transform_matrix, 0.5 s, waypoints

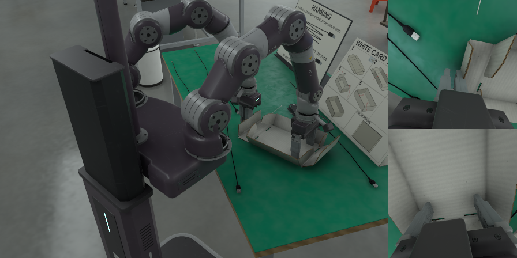R 435 -263 15, 0 0 -100, 100 4 0, 87. L 423 -19 37, 0 4 -100, 3 -100 -4, 11. Base. Camera -518 -801 838, 54 62 -56, 72 -69 -7
right matrix: -0.041 0.999 0.000 0.435 0.999 0.041 0.001 -0.263 0.001 0.000 -1.000 0.015; gripper: 0.087
left matrix: 0.999 0.034 0.003 0.423 0.034 -0.999 0.036 -0.019 0.004 -0.036 -0.999 0.037; gripper: 0.011
base: 0.000 0.000 0.000

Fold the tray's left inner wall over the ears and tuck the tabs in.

right matrix: -0.044 0.999 -0.007 0.434 0.999 0.044 0.005 -0.262 0.005 -0.006 -1.000 0.003; gripper: 0.088
left matrix: 0.999 0.033 0.002 0.424 0.033 -0.999 0.034 -0.049 0.003 -0.034 -0.999 0.066; gripper: 0.012
